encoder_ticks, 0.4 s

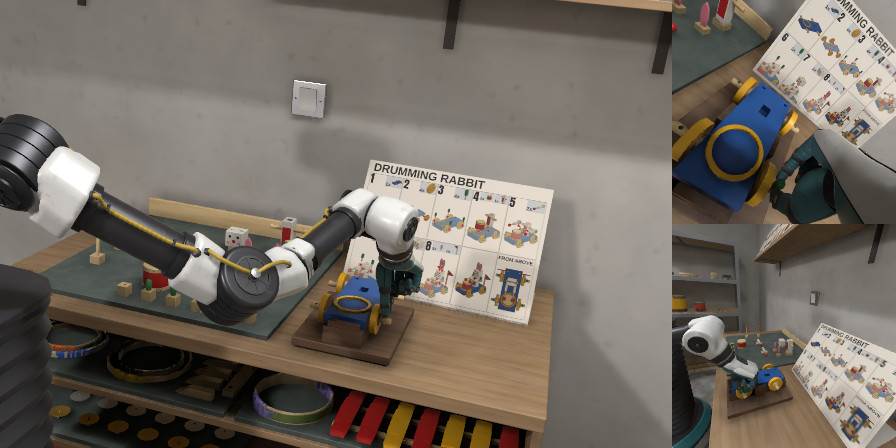R joints 33 49 68 51 -72 -17, 515 -593 90, -5 -2 -100, 100 -1 -5, 2, tips 15 34 124, 16 58 126, 6 44 72, -10 41 64, -22 39 57. Torso joints 343. Base. Camera -791 -831 690, 92 25 -32, 29 -95 9
2422,2610,2826,2626,1225,1854,2,15,34,124,16,58,126,6,44,72,-10,41,64,-22,39,57,343,0,0,2048

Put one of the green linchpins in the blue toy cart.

2412,2610,2831,2626,1235,1856,0,15,36,123,16,55,125,6,44,72,-10,41,63,-21,39,57,343,0,0,2048
